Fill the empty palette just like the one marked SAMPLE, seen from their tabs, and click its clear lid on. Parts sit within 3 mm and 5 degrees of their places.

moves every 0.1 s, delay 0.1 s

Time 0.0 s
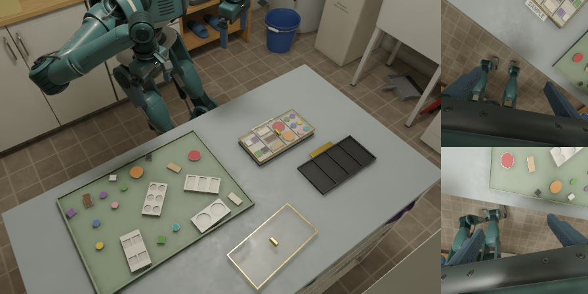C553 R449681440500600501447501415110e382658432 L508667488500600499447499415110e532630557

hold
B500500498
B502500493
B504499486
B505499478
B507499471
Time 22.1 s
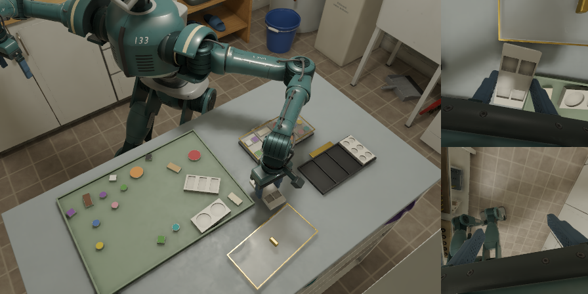C553 R321701486501600500412501547110e308678552 L536727383500600499415499448056e558675456

L558500526
L557500526500499500500
L552500523500499500500
L544501519
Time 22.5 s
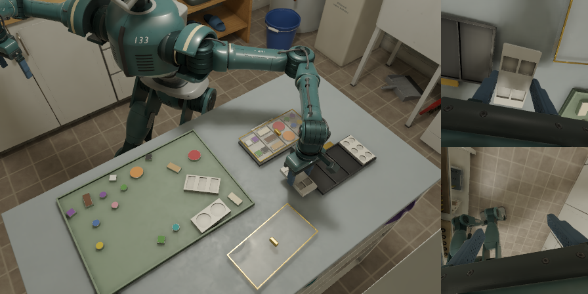C553 R321701486501600500412501547110e308678552 L564727395500600499416499446056e560676472

L532507514500499499500
L522512510
L511509505
L503503501
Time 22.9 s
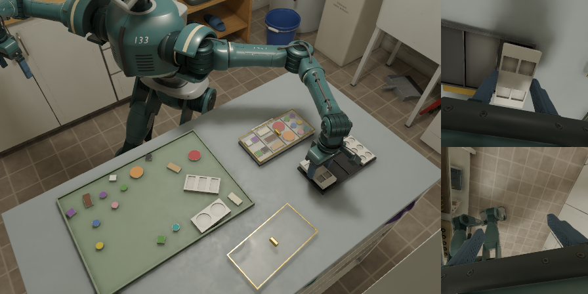C553 R321701486501600500412501547110e308678552 L577731401501600499416500445056e560676475

hold
hold
L500504500
L500508500
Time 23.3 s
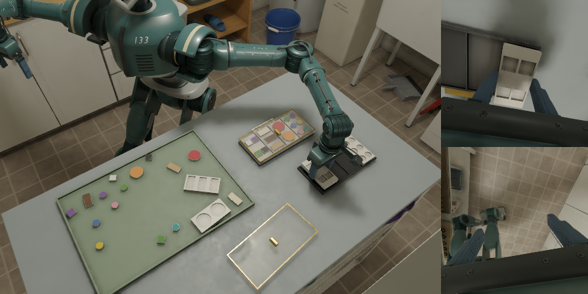C553 R321701486501600500412501547110e308678552 L577731401501600499416500445056e560676475

L500509500
L500507500
L500505500
L499504500
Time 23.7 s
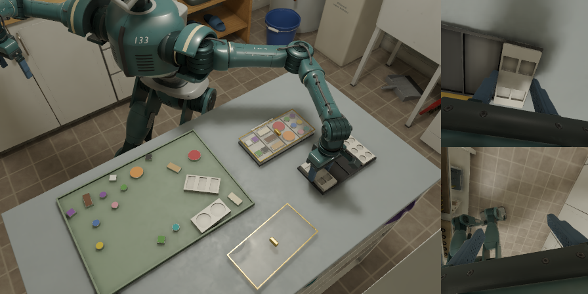C553 R321701486501600500412501547110e308678552 L577734401501600499416500445056e560676475

L500504500
hold
hold
L500500500500500500514
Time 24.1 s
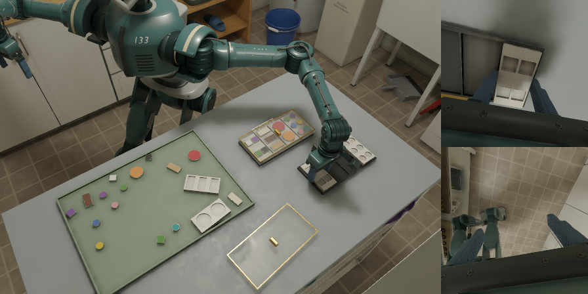C553 R321701486501600500412501547110e308678552 L577735401501600499416500445056e560677475

L500500500500500500506
hold
hold
L500499500
L500493500e500502500
